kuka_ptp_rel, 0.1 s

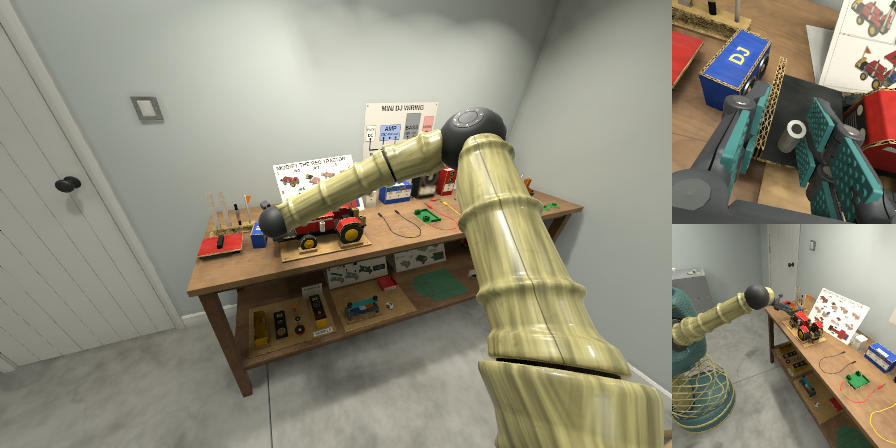R joints 123 26 51 109 48 57 104, 873 -49 115, 82 -1 -57, -1 -100 0, 34. Torso joints 476. Base. Head -19 30. Camera 136 -30 549, 82 -28 -51, -33 -95 0

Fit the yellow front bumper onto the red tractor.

PTP_REL {A1 -0.28, A2 0.16, A3 -0.11, A4 0.05, A5 -0.55, A6 -0.42, A7 -0.07}
GRIP(31.9)
